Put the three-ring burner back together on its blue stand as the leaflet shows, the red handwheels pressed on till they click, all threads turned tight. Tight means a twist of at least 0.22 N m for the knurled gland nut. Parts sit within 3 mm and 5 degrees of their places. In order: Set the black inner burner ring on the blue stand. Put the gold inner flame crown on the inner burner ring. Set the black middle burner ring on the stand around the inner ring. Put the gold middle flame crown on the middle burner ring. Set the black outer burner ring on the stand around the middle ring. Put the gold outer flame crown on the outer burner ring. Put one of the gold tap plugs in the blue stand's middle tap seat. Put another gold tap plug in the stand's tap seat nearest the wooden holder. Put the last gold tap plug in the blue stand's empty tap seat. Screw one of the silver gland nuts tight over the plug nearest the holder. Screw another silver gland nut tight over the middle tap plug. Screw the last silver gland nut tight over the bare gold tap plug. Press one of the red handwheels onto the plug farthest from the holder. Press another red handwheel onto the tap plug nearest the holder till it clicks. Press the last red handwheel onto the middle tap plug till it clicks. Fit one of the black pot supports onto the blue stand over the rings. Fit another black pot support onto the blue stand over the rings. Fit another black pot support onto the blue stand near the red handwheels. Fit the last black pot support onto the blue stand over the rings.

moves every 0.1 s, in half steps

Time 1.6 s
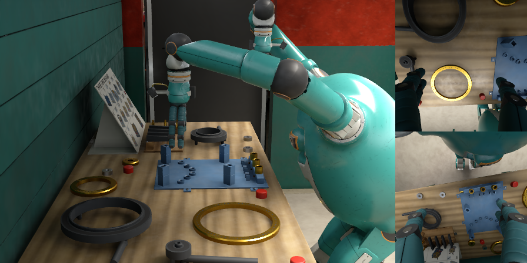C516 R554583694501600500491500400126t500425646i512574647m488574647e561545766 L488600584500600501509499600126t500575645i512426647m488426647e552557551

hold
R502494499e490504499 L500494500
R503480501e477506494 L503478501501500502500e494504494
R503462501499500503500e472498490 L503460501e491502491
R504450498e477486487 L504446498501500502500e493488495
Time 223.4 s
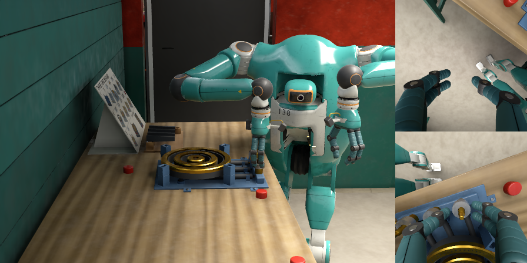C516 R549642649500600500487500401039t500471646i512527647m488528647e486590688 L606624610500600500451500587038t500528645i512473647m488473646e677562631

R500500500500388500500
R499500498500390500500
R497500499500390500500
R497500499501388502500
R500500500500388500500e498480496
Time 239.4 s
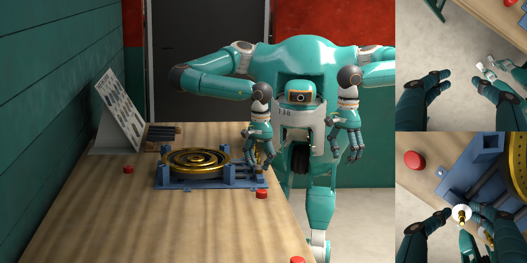C516 R548645648500600500429500571032t500474645i512522647m488524647e485581687 L606624610500600500451500587038t500528645i512473647m488473646e677562631

Rt500513496i500491497m500490497
Rt500519493i500486495m500485495
Rt500514495i500488496m500488496
Rt500515495i500486496m500487496
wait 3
R502498499500544500500
R500498500502590499500
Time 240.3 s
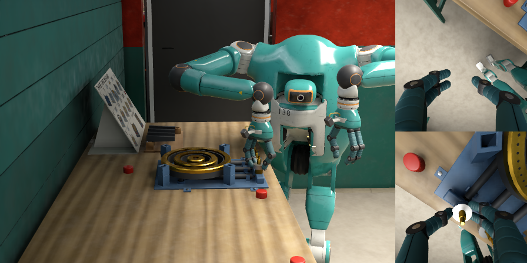C516 R549645648499600500438500579026t500478645i512521647m488522646e485581686 L606624610500600500451500587038t500528645i512473647m488473646e677562631

R500498500501608497500t500516494i500486495m500486496
R500498500499610498500t500518493i500484494m500484495e498504501
R500498500500610500500t500520492i500482493m500483494
R502498499500610500500t500521491i500481493m500482494
R502498499500610500500i500482493
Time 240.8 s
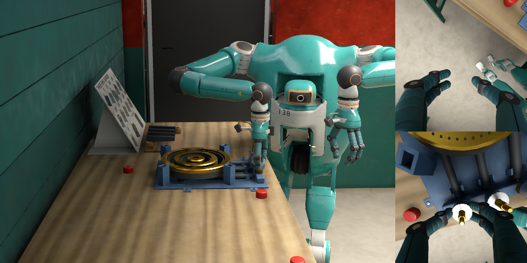C516 R548645648500600501533499594026t500478645i512521646m488522646e485583687 L606624610500600500451500587038t500528645i512473647m488473646e677563631

R502498499499610498500
R502498499499610498500
R502498499500610500500
R502498499500610500500
R502498499500610500500
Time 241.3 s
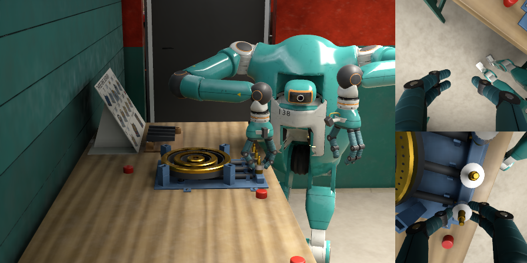C516 R548645648500600501595500532026t500478645i512520646m488521646e485587688 L606624610500600500451500587038t500528645i512473647m488473646e677562631

R502498499497610499500e501508502
R502498499497610499500
R501498497499610498500
R501498497500610500500
R501498497500610500500
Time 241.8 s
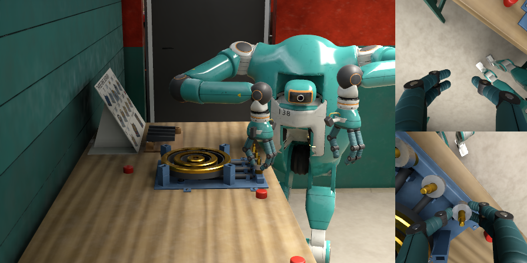C516 R548645649500600500578500437026t500478645i512520646m488521646e485591688 L606624610500600500451500587038t500528645i512473647m488473646e677563631

R499498498499606498500
R499498498499582498500
R499498498500554500500
R499498498500542500500
R499498498500538500500
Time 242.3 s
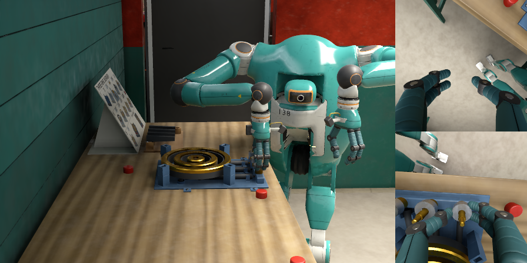C516 R549645649500600500511500401026t500478645i512520646m488521646e486595689 L606624610500600500451500587038t500528645i512473647m488473646e677563631

R499498498500538500500e500498500
R499500498500538500500
R499498498498538501500
R499498498500538500500
R499500498500538500500
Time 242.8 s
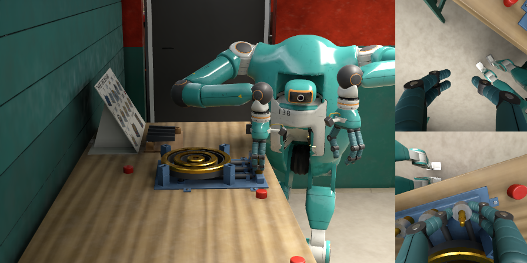C516 R549645649500600500477500403026t500478645i512520646m488521646e487595689 L606624610500600500451500587038t500528645i512473647m488473646e677562631

R499498498500538500500
R500498500500538500500
R500498500500538500500
R500498500498538501500
R498500501498536501500
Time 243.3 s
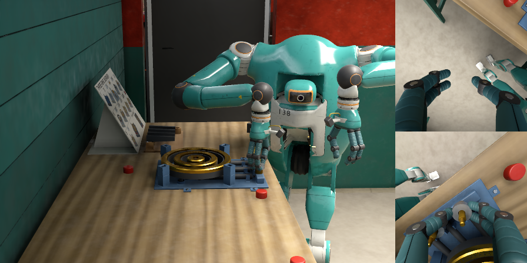C516 R549645648500600500445500416026t500478645i512520646m488521646e487598689 L606624610500600500451500587038t500528645i512473647m488473646e677562631

R497498499500528500500
R497498499502520499500
R500500500500494500500
hold
hold
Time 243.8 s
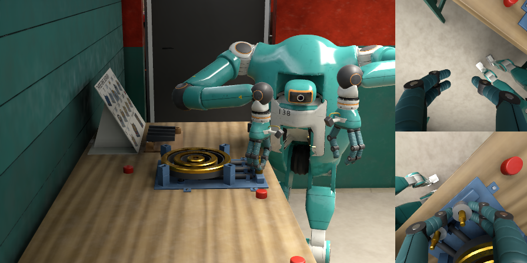C516 R549645648500600499439500421026t500478645i512520646m488521646e487598689 L606624610500600500451500587038t500528645i512473647m488473646e677562631

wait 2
R500500500500500500500t500512496i500490497m500490497
Rt500501500i500499500m500499500
Rt500499500i500501500m500501500
Rt500498500i500503500m500503500
Rt500497500i500503500m500503500
Rt500497500i500503500m500503500
hold
Ri500503500m500502500
R500498500t500499500
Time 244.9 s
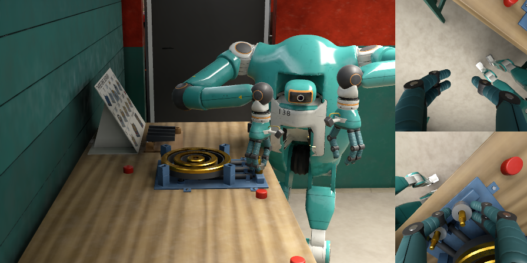C516 R549645648500600500439500421037t500473645i512526647m488527647e487598689 L606624610500600500451500587038t500528645i512473647m488473646e677563631

R500494500i500502500
R500484500t500494500i500507500m500506500e495482496
R500470500t500494500e493462490
R500460491500502500500e497456486
R502460478500508500500e507466483
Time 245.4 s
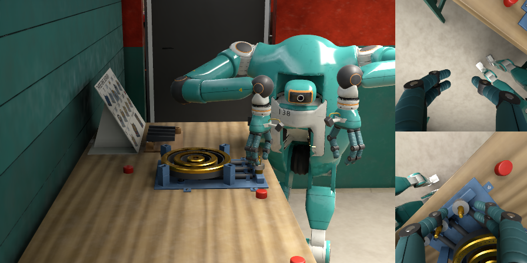C516 R549640648500600499439499421048t500467645i512532647m488532647e486592688 L606624610500600500451500587038t500528645i512473647m488473646e677563631

R502472458500514500500
R503490435500520500500
R505506420500526500500
R505514413500530500500
R504518414500528500500
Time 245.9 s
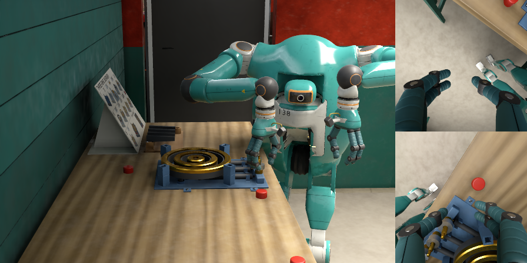C516 R550638630500600500424500435049t500467645i512533647m488533647e495589680 L606624610500600500451500587038t500528645i512473647m488473646e677563631

R503522421500526500500
R502524440498520501500
R502526462498512501500
R501522481497506499500
R501514493
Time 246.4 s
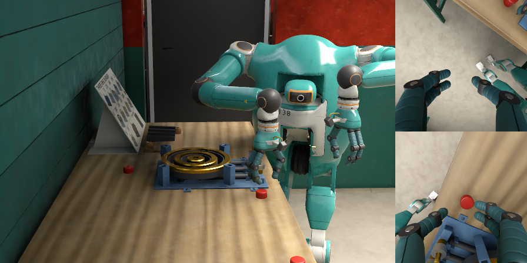C516 R550644616500600500415500448049t500467645i512533647m488533647e504591675 L606624610500600500451500587038t500528645i512473647m488473646e677563631

R499506498
R500502500500500500500
hold
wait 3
R497502499
R496506497
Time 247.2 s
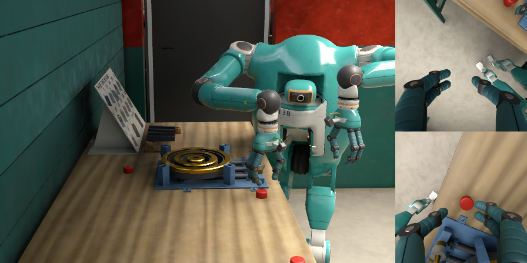C516 R550645616500600500415500448049t500467645i512533647m488533647e504591675 L606624610500600500451500587038t500528645i512473647m488473646e677563631

R492512498
R489520497
R488526495
R493528495t500504500i500496500m500496500
R496528497i500495500m500495500
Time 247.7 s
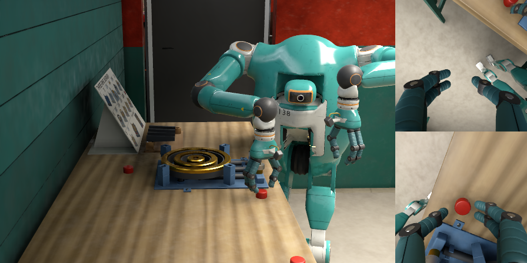C516 R548651615500600500415500448046t500468645i512531647m488531647e504593676 L606624610500600500451500587038t500528645i512473647m488473646e677563631

R498526501t500505500i500495500m500495500
R500518500t500505500i500495500m500495500
R500510500t500504500i500495500m500495500
R500504500501500502500t500504500i500495500m500495500
Rt500504500i500495500m500495500
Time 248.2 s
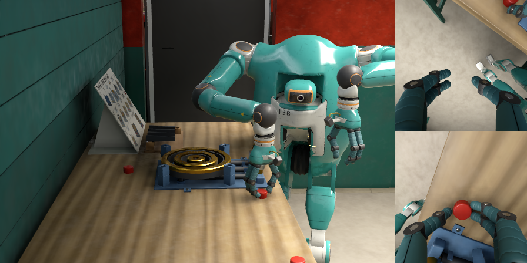C516 R548654615499600500414500448032t500475645i512524647m488524647e505596676 L606624610500600500451500587038t500528645i512473647m488473646e677562631

R502500499500500500500t500504500i500495500m500495500
R500500500t500504500i500495500m500495500
Rt500499500i500499500m500499500
Rt500513496i500490497m500490497
Rt500527488i500480492m500480492
Rt500536481i500473488m500473488
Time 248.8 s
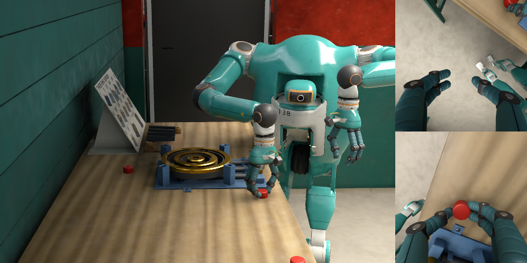C516 R548654615500600500414500448025t500478645i512520646m488520647e505596676 L606624610500600500451500587038t500528645i512473647m488473646e677563631

Rt500533482i500473488m500473488
Rt500533482i500472487m500472487
R500498500m500471487
R501494502
R500486504500498500500
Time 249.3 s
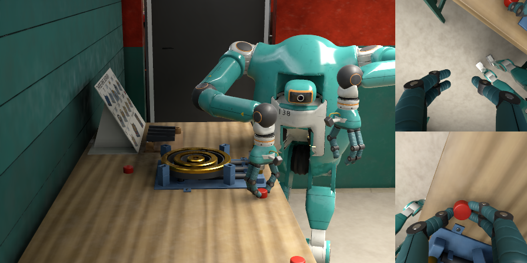C516 R548654615500600500414500448023t500480644i512520646m488520646e505595676 L606624610500600500451500587038t500528645i512473647m488473646e677563631

R500468513500494500500e483480502
R500446525500488500500
R501424540500484500500
R502414551500480500500
R501418561500478500500
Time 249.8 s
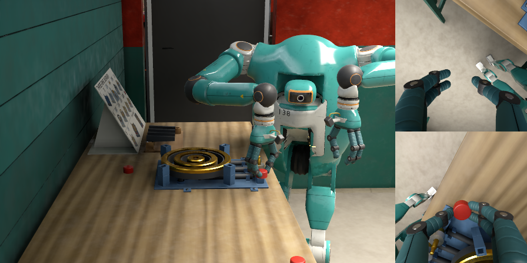C516 R548638623499600499421499438023t500480644i512520646m488520646e498588678 L606624610500600500451500587038t500528645i512473647m488473646e677563631

R502434572500476500500e457458521
R502460583502476499500e453458527
R503480589502478499500e457478530
R503500578502484499500e469500526
R502510558502488499500
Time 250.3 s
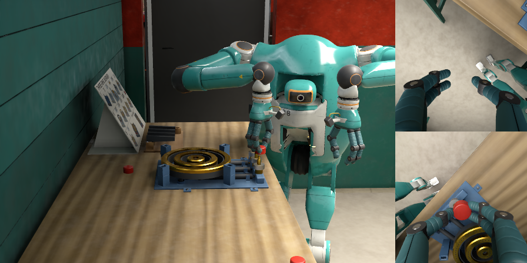C516 R549629645500600499435499424023t500480644i512520646m488520646e487582685 L606624610500600501451500587038t500528645i512473647m488473646e677563631

R501508531
R502506512
R501502502
hold
hold
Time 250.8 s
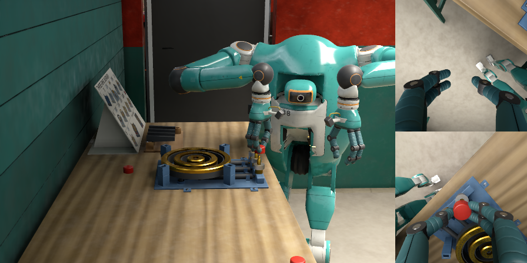C516 R549630649500600500437500422023t500480644i512520646m488520646e485583687 L606624610500600500451500587038t500528645i512473647m488473646e677562631

R500500500
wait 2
R500502500
hold
R500504500499500503500
R500508500497500504500
R500510500497500504500
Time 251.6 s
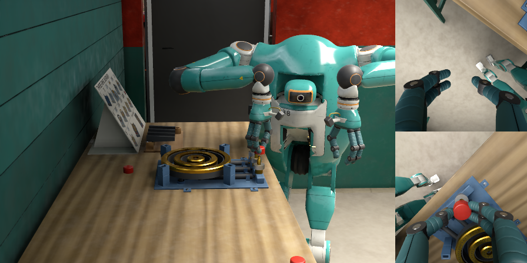C516 R549631649499600499437499422023t500480644i512520646m488520646e485583686 L606624610500600500451500587038t500528645i512473647m488473646e677562631

R500510500496500502500
R500510500
R500512500
R500512500
R500510500
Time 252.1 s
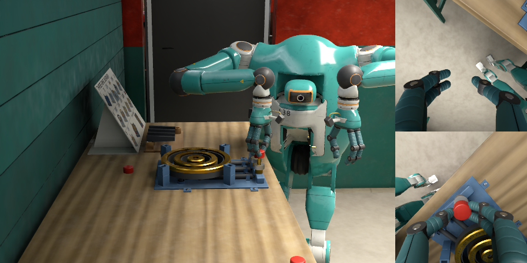C516 R549634649498600497437497422023t500480644i512520646m488520646e485585687 L606624610500600500451500587038t500528645i512473647m488473646e677562631

R500510500
R500510500
R500512500
R500510500t500532484i500471487
R500500500
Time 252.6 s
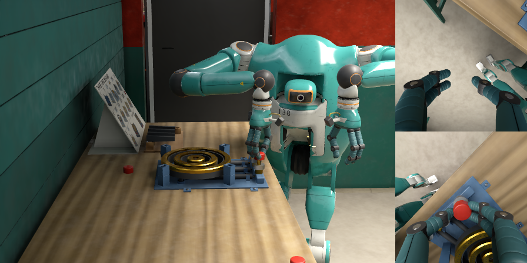C516 R549636649498600497437497422023t500480644i512520646m488520646e485586687 L606624610500600500451500587038t500528645i512473647m488473646e677562631

hold
hold
hold
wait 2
R500506500
R500510500
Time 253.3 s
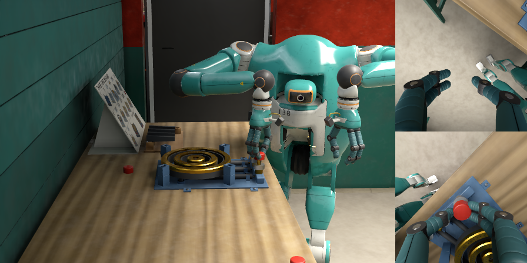C516 R549636649498600497437497422023t500480644i512520646m488520646e485586687 L606624610500600500451500587038t500528645i512473647m488473646e677562631

R500514500
R500520500
R500522500
R500524500t500533482i500472488m500472487
R500526500
R500526500
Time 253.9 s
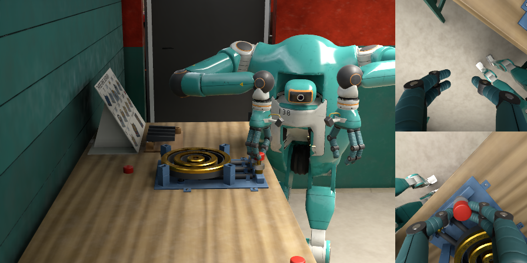C516 R549636649498600496437496422023t500480644i512520646m488520646e485586687 L606624610500600500451500587038t500528645i512473647m488473646e677563631

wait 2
R500520500
R500516500
R500512500
R500510500
R500508500
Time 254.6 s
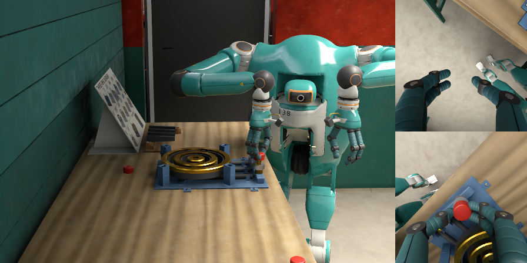C516 R549636649498600497437496422023t500480644i512520646m488520646e485586687 L606624610500600500451500587038t500528645i512473647m488473646e677563631

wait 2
R502504499
R502500499
R500500500
R500500500
hold
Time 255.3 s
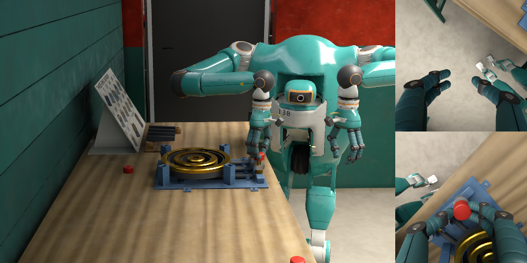C516 R549636649498600497437497422023t500480644i512520646m488520646e485586687 L606624610500600500451500587038t500528645i512473647m488473646e677562631

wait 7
R500500500
hold
hold
R500498500
hold
hold
Rt500518493i500485495m500485495
Rt500501500i500499500m500499500
R500498500501498502500t500499500i500501500m500501500
Rt500498500i500502500m500502500
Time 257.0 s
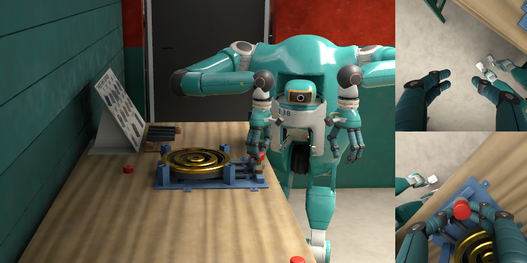C516 R549636649498600497437496422026t500478645i512522647m488521647e485586687 L606624610500600500451500587038t500528645i512473647m488473646e677562631

Rt500497499i500503499m500503499
Ri500503499m500503499
Ri500503500
R500500500t500499500i500503500m500503500
R500496500t500498501
R498488501t500492502i500507501m500508501
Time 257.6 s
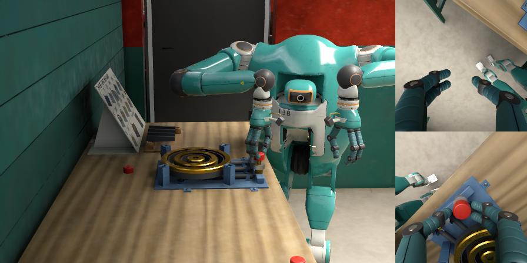C516 R549635649497600498438496422036t500474644i512527646m488526646e486585687 L606624610500600500451500587038t500528645i512473647m488473646e677562631

R496472502500502500500i500506500
R488462504499506498500i500505500
R471462505499512498500t500497500
R446474509502518499500
R421490513502528499500
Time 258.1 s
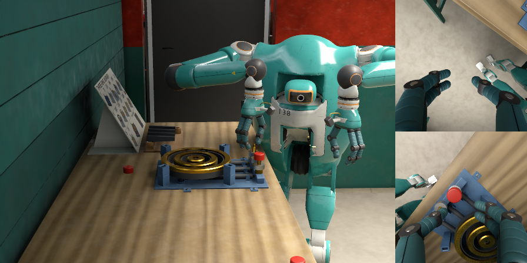C516 R540627650498600498430497429050t500466645i512533646m488533647e481581690 L606624610500600500451500587038t500528645i512473647m488473646e677562631

R403506518502534499500
R395514520499538498500
R395514520499538498500
R394514519500540500500
R394514519500540500500
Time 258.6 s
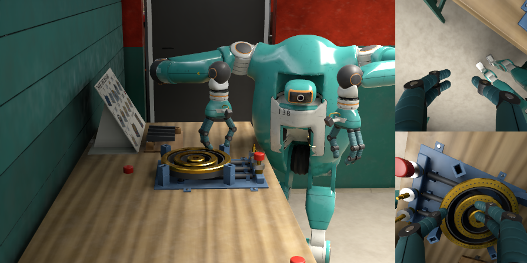C516 R512630656498600498409498458050t500466645i512533646m488533647e467579712 L606624610500600500451500587038t500528645i512473647m488473646e677562631

R392516519502538499500e468478576
R392514519502538499500
R394514519500538500500
R395514520500538500500
R395516520500538500500
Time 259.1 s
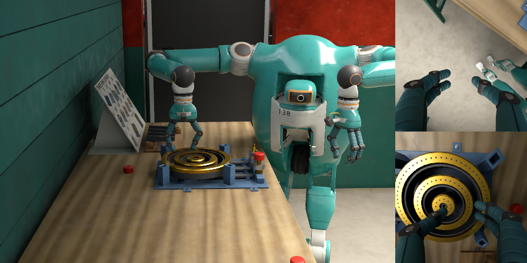C516 R484634661499600500400499493050t500466645i512533646m488533647e460574730 L606624610500600500451500587038t500528645i512473647m488473646e677563631

R394514519500538500500
R394514519500538500500
R393516521500540500500
R395516520500540500500
R397516519500538500500
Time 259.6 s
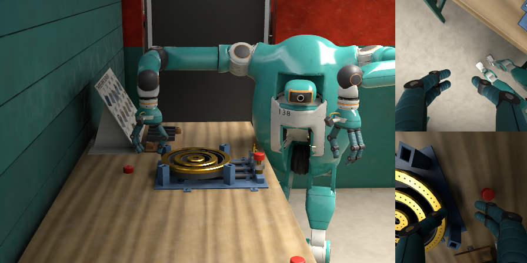C516 R455638666500600500404500529050t500466645i512533646m488533647e459572740 L606624610500600500451500587038t500528645i512473647m488473646e677563631

R405518517500534500500
R419522514500528500500
R444526510500520500500
R467524506501512502500
R486516503501506502500
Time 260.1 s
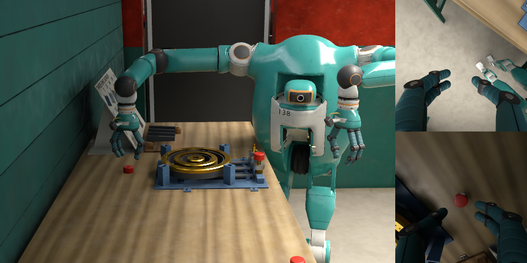C516 R439644669500600500412500548050t500466645i512533646m488533647e459575740 L606624610500600500451500587038t500528645i512473647m488473646e677563631

R496508502
R500504500
hold
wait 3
R502504499
R501510497e500498496
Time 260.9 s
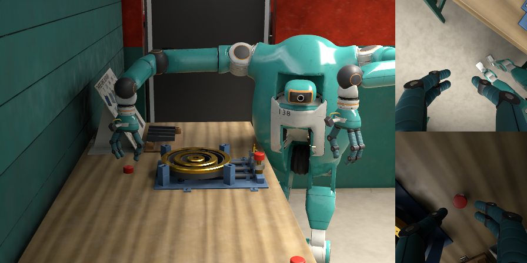C516 R439645669500600500412500548050t500466645i512533646m488533647e459575740 L606624610500600500451500587038t500528645i512473647m488473646e677562631

R502520495
R503528494t500504500i500496500m500496500
R504536495t500505500i500495500m500495500
R501536497t500505500m500495500
R500526500t500505500i500495500m500495500
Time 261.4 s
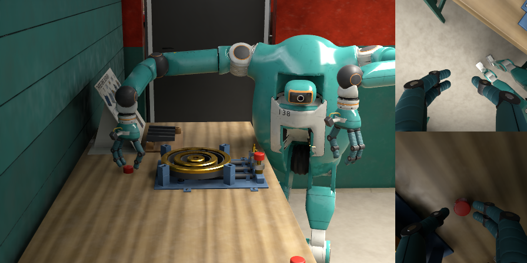C516 R440652668500600500412500548042t500470646i512529646m488529647e459578738 L606624610500600500451500587038t500528645i512473647m488473646e677563631

R500514500t500505500i500495500m500495500
R500506500t500505500i500495500m500495500
Rt500505500i500495500m500495500
R500500500t500505500i500495500m500495500
Rt500505500i500495500m500495500
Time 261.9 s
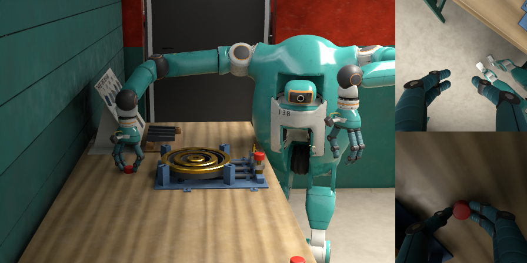C516 R440655668500600500412500548029t500477646i512523647m488522647e460579738 L606624610500600500451500587038t500528645i512473647m488473646e677563631

Rt500500499i500501500m500494500
Rt500513495i500490497m500490497
Rt500527488i500480492m500481492
Rt500530486i500478491m500479490
Rt500525489i500481493m500482493
